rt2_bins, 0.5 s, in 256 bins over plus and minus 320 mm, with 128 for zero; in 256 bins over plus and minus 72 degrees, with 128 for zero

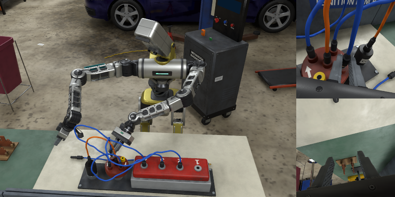R 461 -569 144, 0 -59 -80, 100 -2 1, 50. L 555 -246 163, 69 -51 -52, -60 -80 0, 14. Base. Camera 1490 17 1185, -81 -6 -58, -6 100 -2

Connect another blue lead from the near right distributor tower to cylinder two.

0 128 128 128 128 128 128 138 128 128 123 129 130 128 255 128 128 128
